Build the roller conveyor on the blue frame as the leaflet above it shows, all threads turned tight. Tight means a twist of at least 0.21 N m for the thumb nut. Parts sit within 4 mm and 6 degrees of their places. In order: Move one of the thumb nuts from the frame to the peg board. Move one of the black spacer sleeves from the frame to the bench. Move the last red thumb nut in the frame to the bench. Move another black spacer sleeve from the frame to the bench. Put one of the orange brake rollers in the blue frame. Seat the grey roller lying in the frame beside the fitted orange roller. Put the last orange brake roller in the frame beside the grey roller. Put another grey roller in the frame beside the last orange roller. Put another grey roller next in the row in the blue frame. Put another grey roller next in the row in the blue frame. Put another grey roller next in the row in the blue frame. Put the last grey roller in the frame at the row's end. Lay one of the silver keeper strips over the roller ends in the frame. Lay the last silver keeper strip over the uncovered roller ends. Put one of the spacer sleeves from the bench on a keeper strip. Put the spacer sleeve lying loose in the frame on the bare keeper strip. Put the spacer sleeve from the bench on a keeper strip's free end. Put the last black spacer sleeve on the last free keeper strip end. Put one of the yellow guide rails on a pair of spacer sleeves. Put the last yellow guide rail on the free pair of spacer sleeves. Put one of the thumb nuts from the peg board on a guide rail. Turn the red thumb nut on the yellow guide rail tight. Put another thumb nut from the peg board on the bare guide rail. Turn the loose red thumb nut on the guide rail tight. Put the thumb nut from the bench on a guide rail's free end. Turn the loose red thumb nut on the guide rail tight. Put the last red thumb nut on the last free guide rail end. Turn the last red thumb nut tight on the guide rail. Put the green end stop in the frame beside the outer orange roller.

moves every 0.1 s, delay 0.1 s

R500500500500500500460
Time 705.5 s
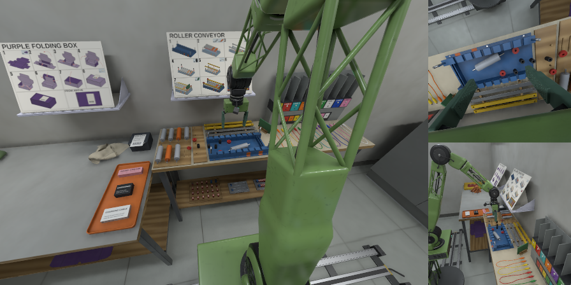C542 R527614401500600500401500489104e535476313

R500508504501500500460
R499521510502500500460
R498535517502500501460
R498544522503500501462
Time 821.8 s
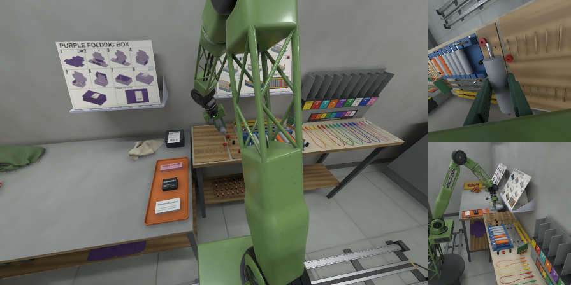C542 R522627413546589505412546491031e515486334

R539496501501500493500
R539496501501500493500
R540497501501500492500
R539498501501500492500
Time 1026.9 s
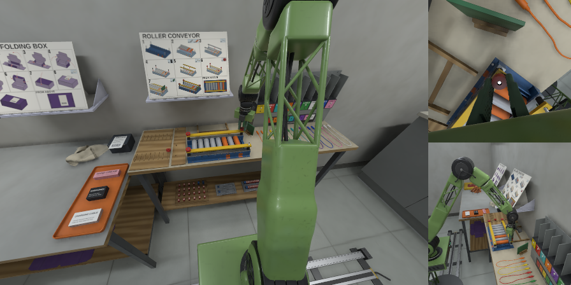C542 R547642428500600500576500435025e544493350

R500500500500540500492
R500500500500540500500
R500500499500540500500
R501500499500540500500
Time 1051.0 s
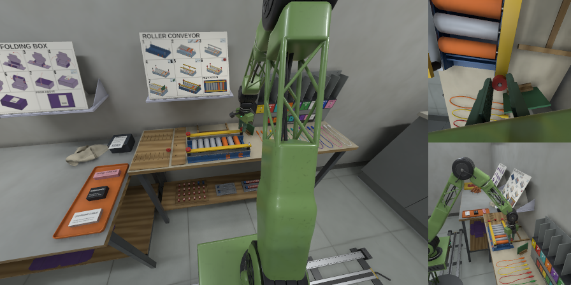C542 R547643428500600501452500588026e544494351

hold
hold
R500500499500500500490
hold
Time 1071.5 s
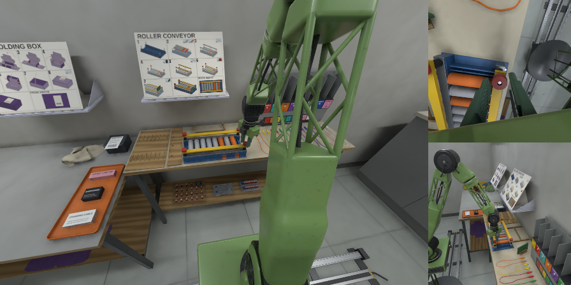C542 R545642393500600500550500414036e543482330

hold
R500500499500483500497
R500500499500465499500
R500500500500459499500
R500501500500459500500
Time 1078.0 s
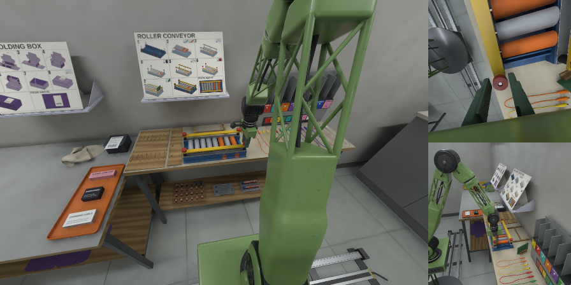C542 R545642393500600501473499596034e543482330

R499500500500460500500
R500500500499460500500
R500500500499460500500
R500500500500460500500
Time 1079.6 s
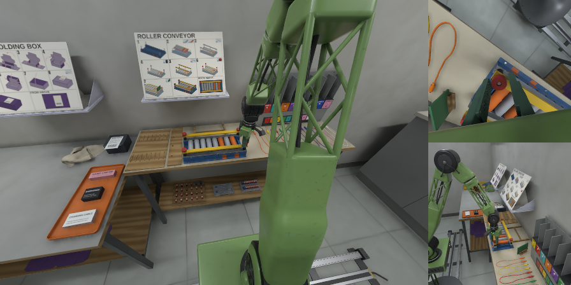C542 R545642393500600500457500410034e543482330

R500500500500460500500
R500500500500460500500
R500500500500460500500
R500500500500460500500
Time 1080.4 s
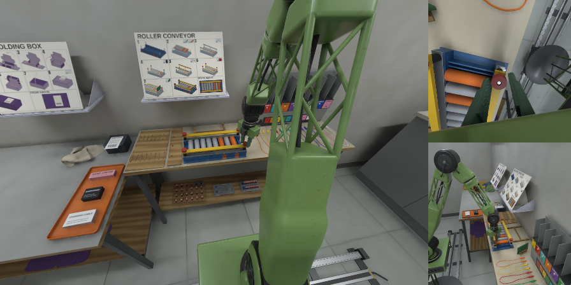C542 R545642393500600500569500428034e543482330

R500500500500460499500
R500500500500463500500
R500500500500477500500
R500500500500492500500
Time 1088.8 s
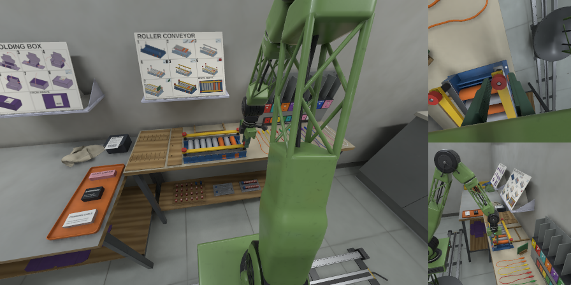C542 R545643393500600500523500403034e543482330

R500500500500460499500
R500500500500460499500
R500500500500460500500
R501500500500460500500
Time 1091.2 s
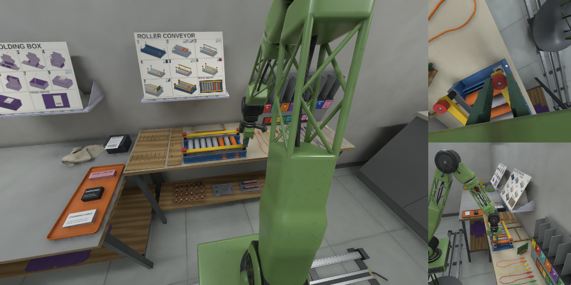C542 R545643393501600500475500403026e543482330

R500500499500541500500
R500500499500540500500
R500500499500540500500
R500500498500540500500
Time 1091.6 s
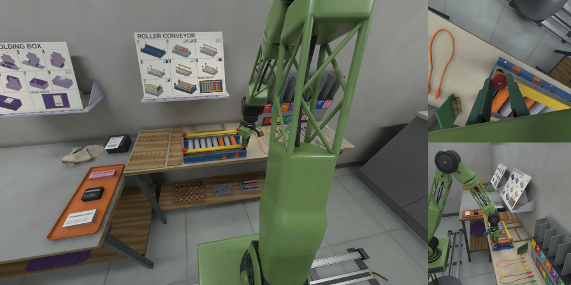C542 R545643393501600500424500435026e543482331

R500500498500540500500
R500500498500540500500
R500500498500540500500
R500500498500540500500
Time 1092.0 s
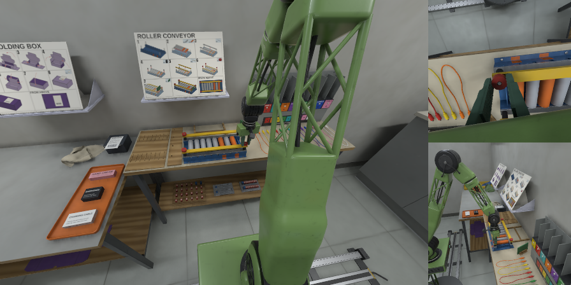C542 R545643393501600500401501490026e543482331

R500500498500540500500
R499500498500540501500
R499500498500540501500
R499500498500540500500
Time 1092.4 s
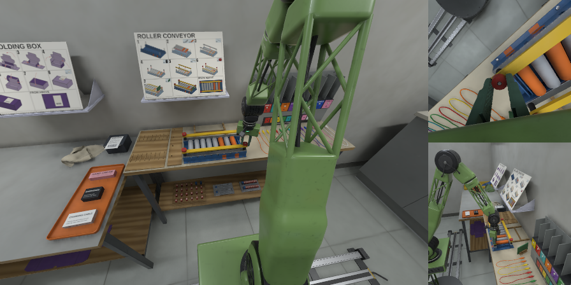C542 R546643393500600500412500548026e543482331

R499500498500540500500
R499500498500540501500
R499500498500540501500
R499500498500540500500
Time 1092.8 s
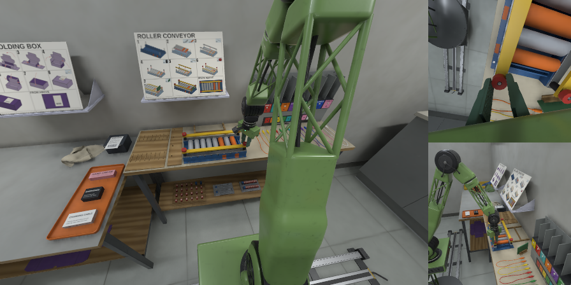C542 R546643393500600500455500589026e543482330

R498500499500540500500
R498500499500541501500
R498500499501541501500
R499500499501540500500
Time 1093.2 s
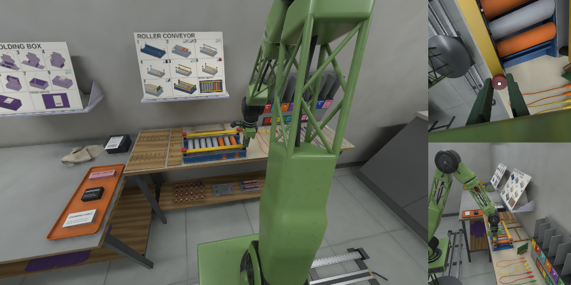C542 R546643393500600500514500599026e543482331

R498500499500540500500
R498500499500540500500
R498500500500540500500
R499500500501540501500
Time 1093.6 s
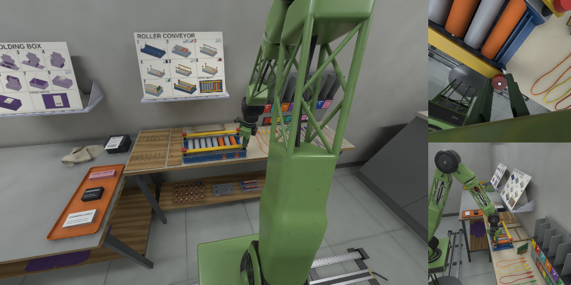C542 R546643393501600500568500573026e543482331

R499500500501540500500
R499500500500540500500
R499500500500537500500
R499500500500523500500
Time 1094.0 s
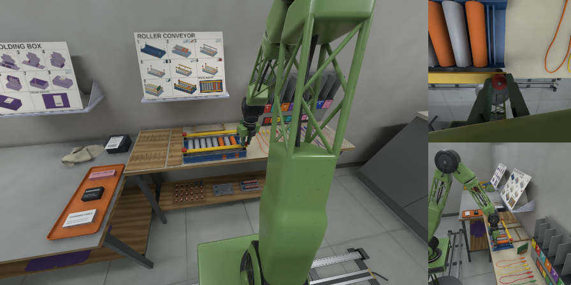C542 R546643393501600500597499524026e543482330

hold
R499500500500501500500
hold
R499500500500497500510
R499500500500483500508
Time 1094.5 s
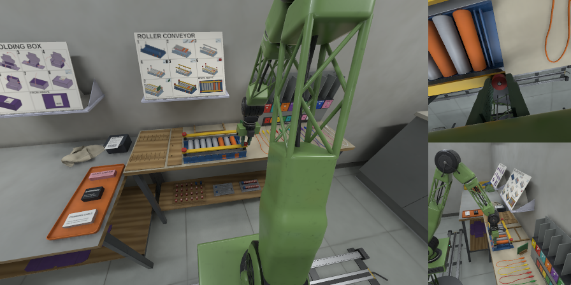C542 R545643393500600500599499517026e543482331

R499500500500468500500
R500500500500461500500
R500500500500459500500
R500500500500459500500
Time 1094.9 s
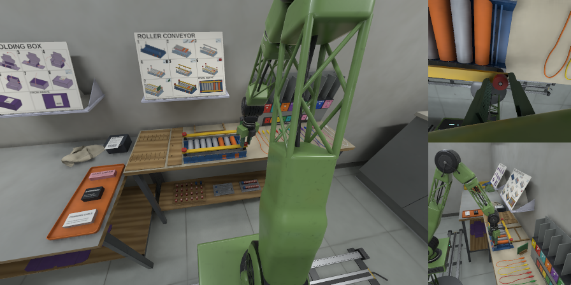C542 R545643393500600500580499559034e543482330

R500500500500460500500
R500500500500460500500
R500500500500460500500
R500500500500460500500
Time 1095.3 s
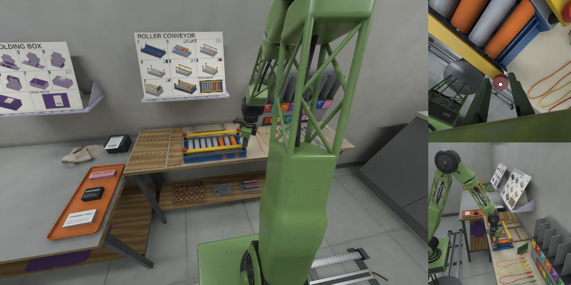C542 R545643393500600501532499595034e543482330

R500500500500460500500
R500500500500460500500
R500500500500460499500
R500500500500460499500
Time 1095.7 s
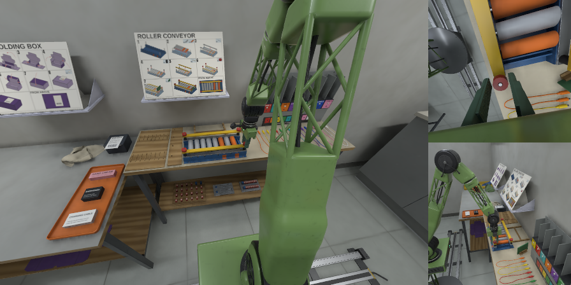C542 R545643393500600501465499594034e543482330

R500500500499460500500
R501500500499460500500
R500500500500460500500
R500500500500460500500
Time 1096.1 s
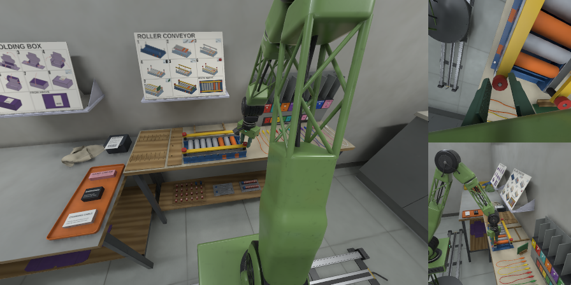C542 R545643393500600500423500564034e543482330

R500500500500460500500
R500500500500460500500
R500500500500459500500
R500500500500459500500
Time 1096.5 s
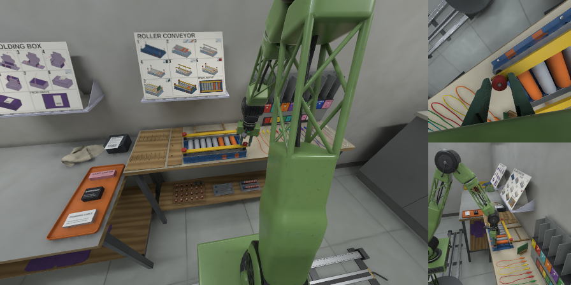C542 R545643393500600500400500508034e543482331

R500500500500460500500
R500500500500460500500
R500501501500460499500
R500500500500460499500
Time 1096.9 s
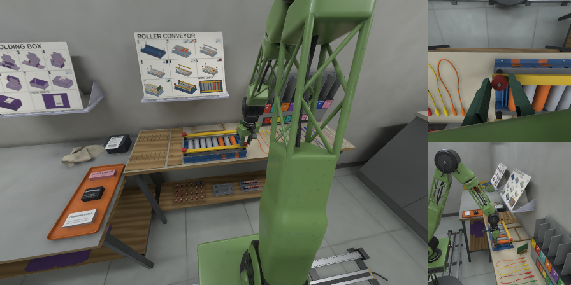C542 R545643393500600500414500450034e543482331

R500499499500460500500
R500500500500460500500
R500500500500460500500
R500500500500460500500
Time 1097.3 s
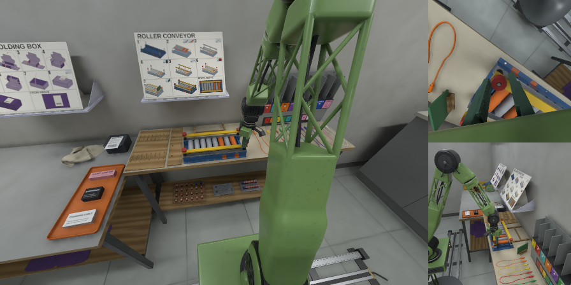C542 R545643393500600501457501410034e543482330

R500500500500466500500
R500500500500481500500
R500500500
hold
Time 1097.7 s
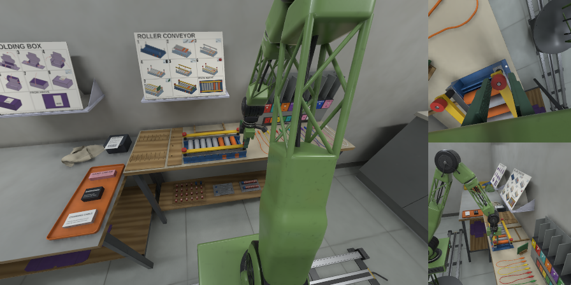C542 R545643393500600501496501400034e543482330

hold
R500500500500518500484
R500500500500535500500
R500500500500541500500
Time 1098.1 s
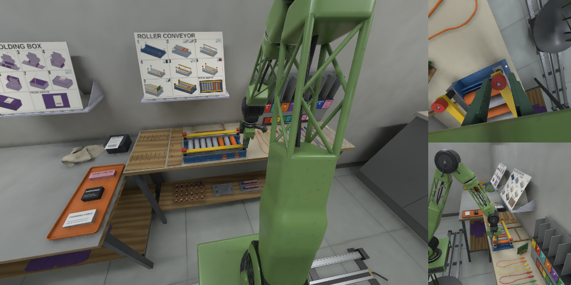C542 R545643393500600501470501405028e543482330

R500500499500541500500
R500500499500541500500
R500500499500541500500
R500500499500542500500
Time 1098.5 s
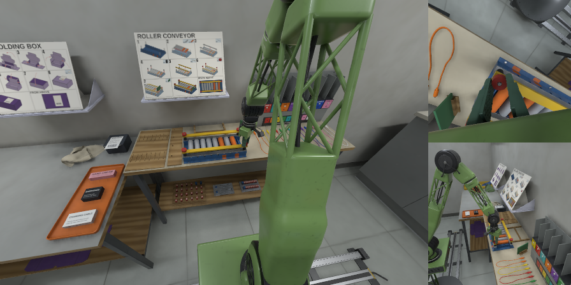C542 R545643393500600501426501433025e543482331

R500500499500542501490
R500500499500541501500
R500500499500541500500
R499500499500542500500
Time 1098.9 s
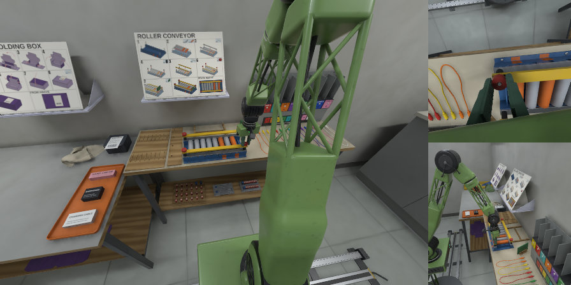C542 R546643393501600501401501489025e543483331

R499500499500542501500
R499500499500541501500
R499500499500541501500
R499500499500542501500
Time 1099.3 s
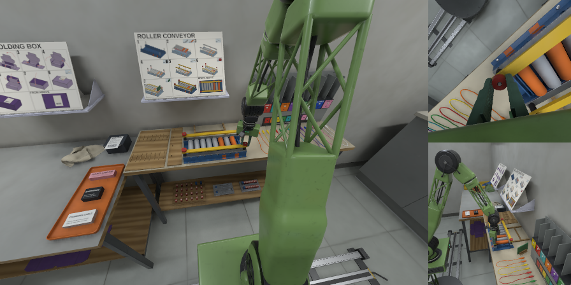C542 R545643393501600500413500548025e543483331

R499500499500535501500
R499500499500519500500
hold
hold
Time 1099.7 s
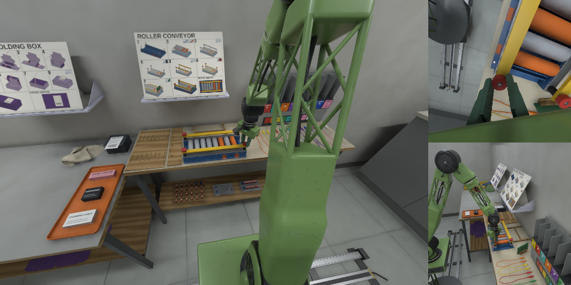C542 R545643393501600501437500577025e543483331

hold
hold
hold
R499500499500518501500
R499500499500536501500
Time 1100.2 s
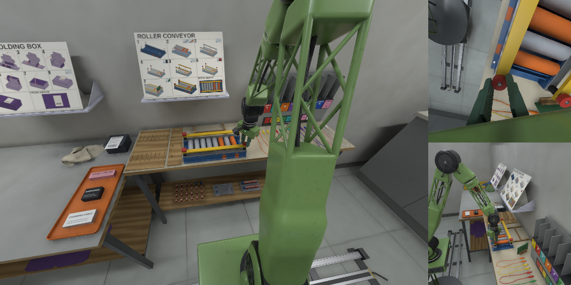C542 R545643393500600501444500583025e543483331

R499500499500535500500
R500500500500519500490
R501500500500507500490
hold
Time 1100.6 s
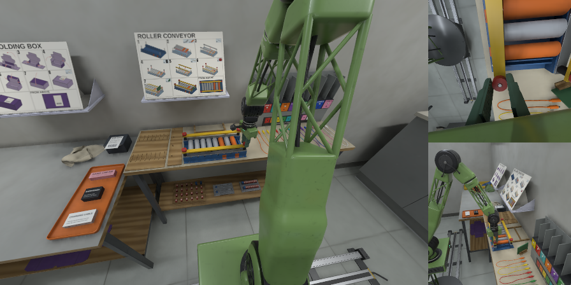C542 R545643393500600500473500596027e543482331

hold
hold
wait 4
R501500500500517500500
R501500500500535500500
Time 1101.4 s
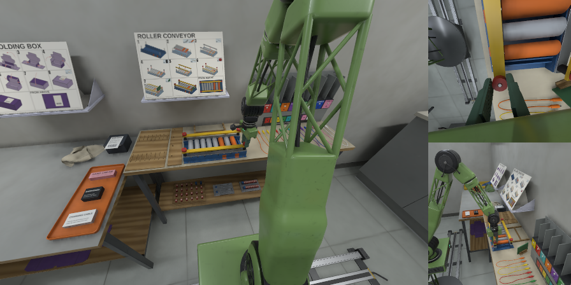C542 R545643393500600500476500597027e543483331

R501500499500534500500
R501500499500518500500
R500500499
R500500499
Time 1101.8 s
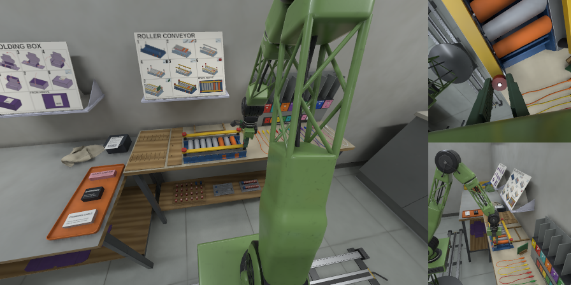C542 R545643393500600500514500599025e543483331

hold
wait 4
R500500499500499500511
hold
hold
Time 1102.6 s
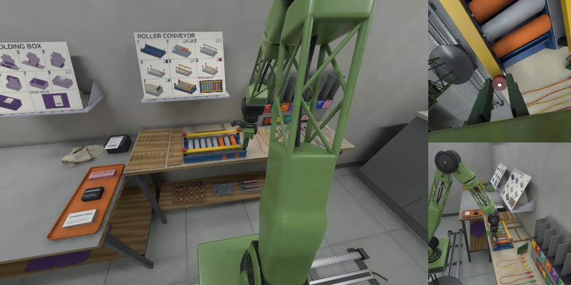C542 R545643393500600500514499599034e543483331

hold
R500496501500499500500
R500487502500497500500
R501483505500494500500
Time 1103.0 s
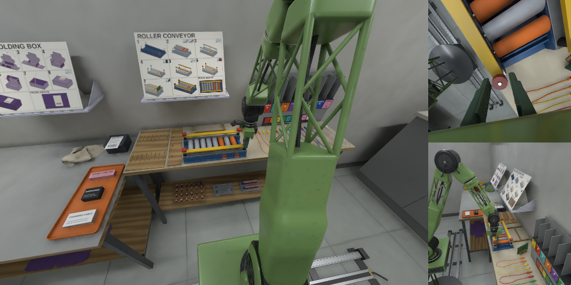C542 R545641393500600500512500599036e543482329

R503489510500488500500
R505497515500483500500
R505500517500482500500
R504501516500482500500
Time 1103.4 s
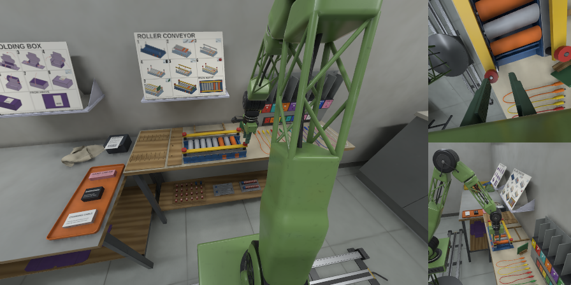C542 R547638399500600500490500599036e544482330

R504502517500482500500
R505502516500482500500
R505500516500481500500
R504500516500481500500
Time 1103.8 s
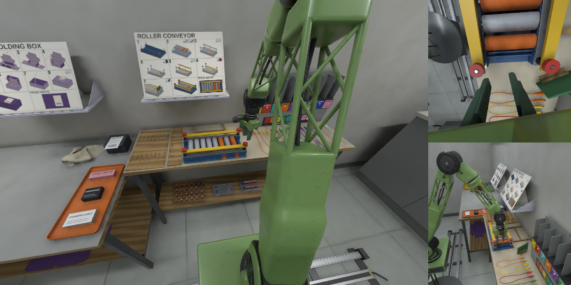C542 R550638406500600500463500593036e545484334

R504501517500482500500
R505502516500482500500
R505501516500482500500
R504501516500482500500
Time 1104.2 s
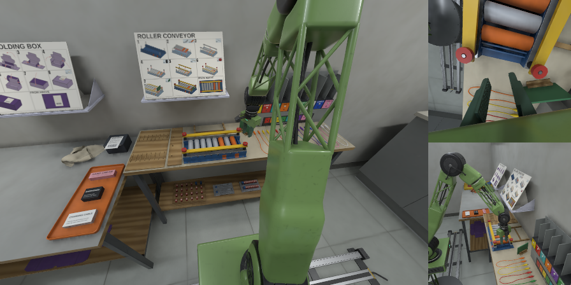C542 R552639413500600500439500579036e546487339

R504501517500482500500
R505501516501482500500
R505501516501482500500
R504500516500482500500
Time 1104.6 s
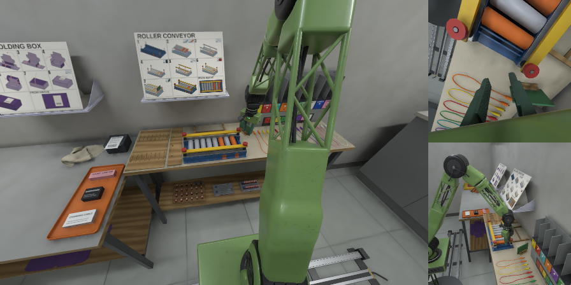C542 R554639420500600501419500559036e548489344

R504501517500482500500
R504501516500481500500
R503501516500481499500
R503501517500482499500
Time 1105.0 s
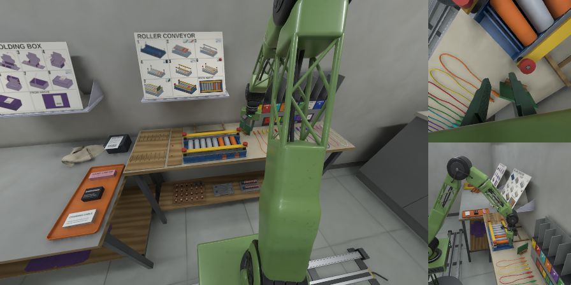C542 R556640427500600500406500534036e548492348

R502501516500482500500
R502501517500482500500
R502500517500482500500
R502500517500482500500
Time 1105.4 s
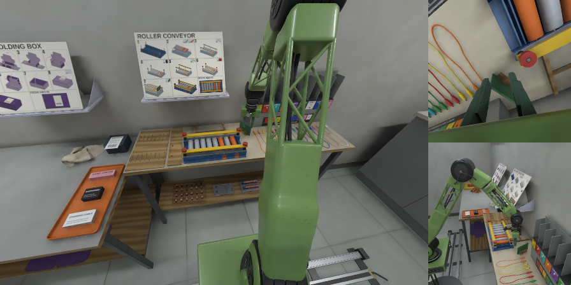C542 R557640434500600500400500507036e549495353

R501500516500482500500
R500501517501482500500
R500501517501482500500
R500500516500482500500
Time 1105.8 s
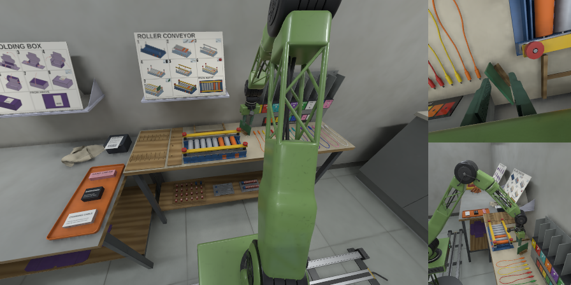C542 R557640441500600500402500480036e549498357

R499500515500483500500
R499500513500486500500
R499500511500488500500
R499500508500491500500
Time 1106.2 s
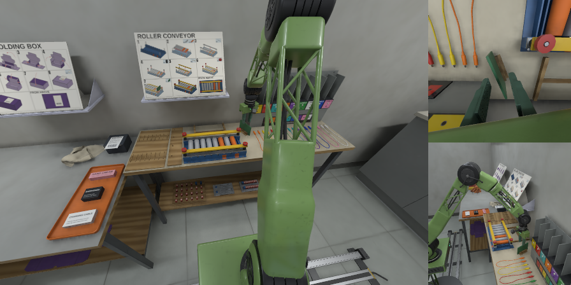C542 R557640447500600500409500459036e549500361

R500500505500494500500
R500500503500497500500
hold
hold
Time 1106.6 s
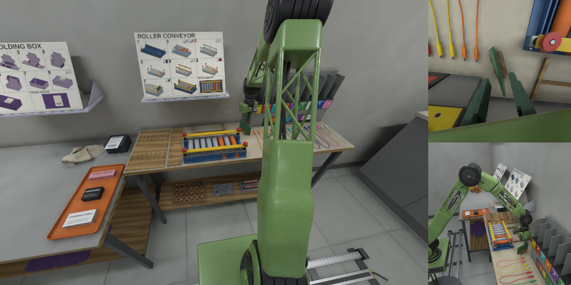C542 R557640449500600500412500453036e549501362

hold
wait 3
R501509501500499500486
R502518501
R502521501500499500500
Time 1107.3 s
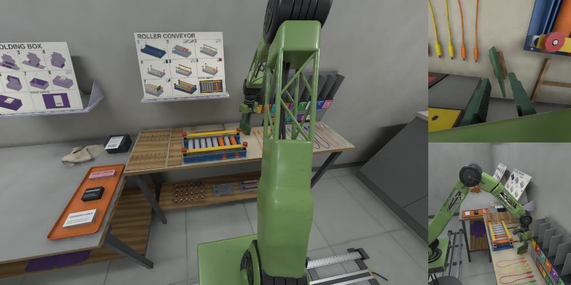C542 R558644449500600500412500453028e550503364

R501518500
R500513500
R500510500
hold
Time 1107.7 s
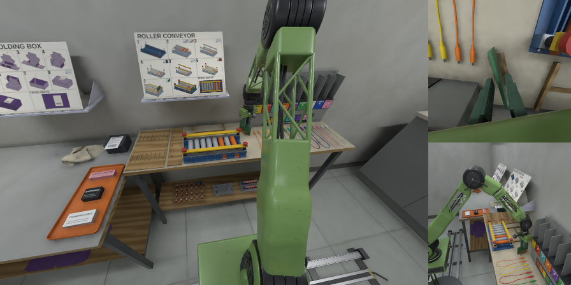C542 R558650449500600500412500452022e550506367

hold
R500500500
hold
R500500500500500500478
R500500500
hold
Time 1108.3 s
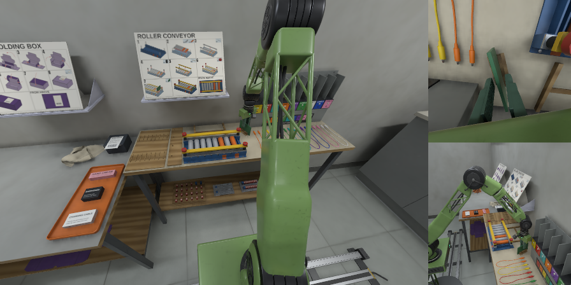C542 R558650449500600500412500452014e550506367

hold
hold
hold
R500498500
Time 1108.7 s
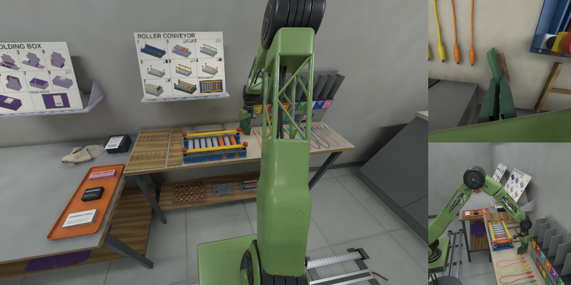C542 R558650449500600500412500452005e550506367

R500490500
R499481497500501500500
R494474486500503500500
R489470475500506500500
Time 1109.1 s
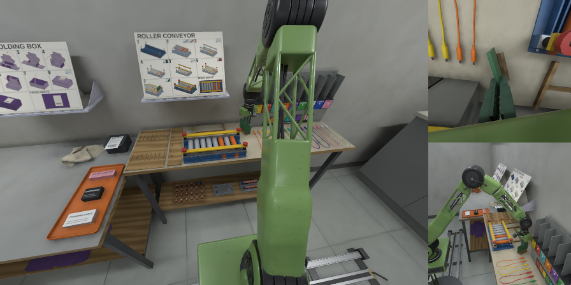C542 R557645448500600500412500453005e549502362

R486468467500507500500
R485470464500508500500
R484470464500508500500
R484470464500508500500
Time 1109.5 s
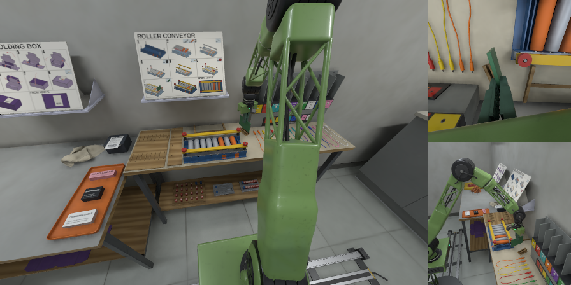C542 R551632434500600501407501463005e545490345

R484471463499509501500
R484475463499509501500
R485489465499510500500
R487505470500510500500
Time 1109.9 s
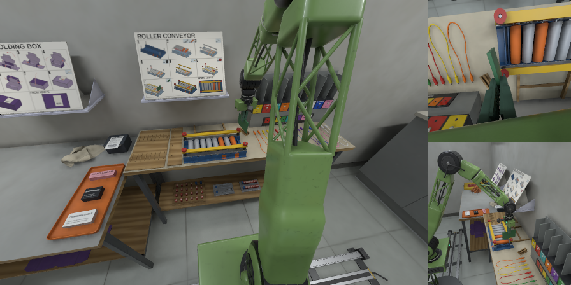C542 R543621418500600501403500476005e541482329

R491517480500508500500
R495519488500506500500
R497517495
R499511497499502500500
